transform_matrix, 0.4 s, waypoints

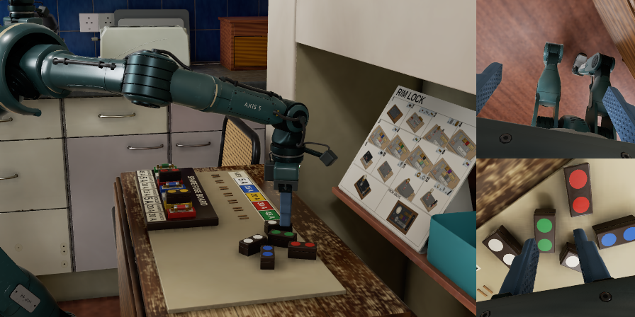R 322 -652 831, 0 0 -100, -87 -49 0, 39. L 311 167 1076, 0 0 -100, 0 -100 0, 110. Base. Camera -702 -1288 1294, 77 57 -27, 60 -80 1
right matrix: 0.492 -0.870 0.002 0.322 -0.870 -0.492 0.003 -0.652 -0.002 -0.003 -1.000 0.831; gripper: 0.039
left matrix: 1.000 0.002 0.001 0.311 0.002 -1.000 -0.002 0.167 0.001 0.002 -1.000 1.076; gripper: 0.110
base: 0.000 0.000 0.000

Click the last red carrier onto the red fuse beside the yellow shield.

right matrix: 0.457 -0.889 0.002 0.309 -0.889 -0.457 0.002 -0.702 -0.001 -0.003 -1.000 0.806
left matrix: 1.000 0.002 0.000 0.311 0.002 -1.000 -0.002 0.167 0.000 0.002 -1.000 1.076
